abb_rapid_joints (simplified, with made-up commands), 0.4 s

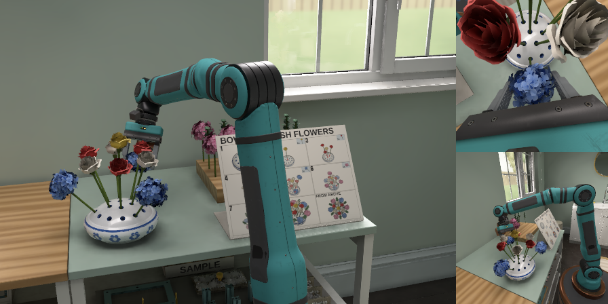R joints -33 8 95 21 92 33, 554 401 928, -42 16 -89, 7 99 14, 77. Base. Camera -901 121 1423, 95 0 -30, 0 -100 -1
MoveAbsJ [-32.7,8.1,95.3,20.8,92.0,32.7], v10, fine, tool0;
g_MoveTo 76.9;
Set_base [0.0,0.0,0.0];

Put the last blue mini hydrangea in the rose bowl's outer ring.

MoveAbsJ [-32.7,8.1,95.5,20.8,91.9,32.7], v10, fine, tool0;
g_MoveTo 87.9;
Set_base [0.1,-0.2,0.0];
